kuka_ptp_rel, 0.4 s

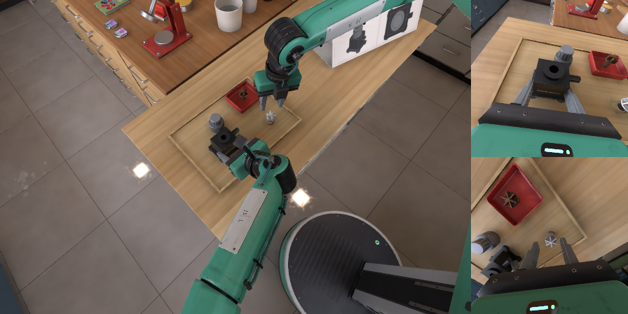R joints 91 39 -101 97 -91 79 -79, 610 -189 88, 1 1 -100, -69 -73 -1, 44. L joints 74 22 -102 103 14 -67 91, 648 -19 40, 79 -20 -58, -24 -97 1, 62. Torso joints 644. Base. Camera 469 193 615, 24 -31 -92, -83 -55 -3

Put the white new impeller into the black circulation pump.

R: PTP_REL {A1 -0.32, A2 0.23, A3 -0.12, A4 0.98, A5 -0.49, A6 -0.27, A7 0.81}
L: GRIP(48.9)
